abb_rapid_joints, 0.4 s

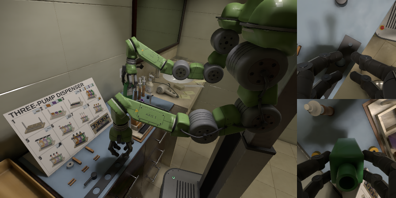R joints -1 2 71 43 124 145 -12, 571 -177 205, 8 3 -100, -72 69 -3, 44, tips 18 -29 146, 18 30 146, -18 30 146, -18 -30 146. L joints 5 -25 73 57 48 -131 54, 463 231 84, 0 -1 -100, -98 -19 0, 12, tips 18 14 146, 18 -14 147, -18 -14 146, -18 14 147. Torso joints 771. Base. Camera 287 656 650, 15 -84 -52, -97 -22 8
T_ROB_R: MoveAbsJ [-1.4,2.4,71.1,42.6,124.0,145.3,-12.2], vmax, fine, tool0;
T_ROB_R: g_MoveTo 43.7;
T_ROB_R: Set_thumb [18.4,-29.2,146.1];
T_ROB_R: Set_index [18.4,30.5,146.2];
T_ROB_R: Set_middle [-18.4,30.2,146.2];
T_ROB_R: Set_ring [-18.4,-29.6,146.1];
T_ROB_L: MoveAbsJ [5.2,-25.4,72.8,56.7,48.0,-130.9,53.6], vmax, fine, tool0;
T_ROB_L: g_MoveTo 12.4;
T_ROB_L: Set_thumb [18.3,14.0,146.2];
T_ROB_L: Set_index [18.4,-14.4,146.6];
T_ROB_L: Set_middle [-18.4,-13.9,146.4];
T_ROB_L: Set_ring [-18.4,13.8,146.5];
Set_torso [770.6];
Set_base [0.0,0.0,0.0];

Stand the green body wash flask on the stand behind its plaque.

T_ROB_R: MoveAbsJ [-5.5,-26.9,91.6,55.5,118.7,152.8,-30.6], vmax, fine, tool0;
T_ROB_R: g_MoveTo 29.0;
T_ROB_R: Set_thumb [18.4,-6.5,138.5];
T_ROB_R: Set_index [18.4,-1.9,134.4];
T_ROB_R: Set_middle [-18.4,-2.1,134.5];
T_ROB_R: Set_ring [-18.4,2.3,134.5];
T_ROB_L: MoveAbsJ [5.2,-25.5,73.6,56.5,48.5,-131.7,54.1], vmax, fine, tool0;
T_ROB_L: g_MoveTo 12.3;
T_ROB_L: Set_thumb [18.3,13.9,146.2];
T_ROB_L: Set_index [18.4,-14.9,147.1];
T_ROB_L: Set_middle [-18.4,-13.6,146.3];
T_ROB_L: Set_ring [-18.4,13.5,146.6];
Set_torso [765.7];
Set_base [-0.1,0.0,0.0];
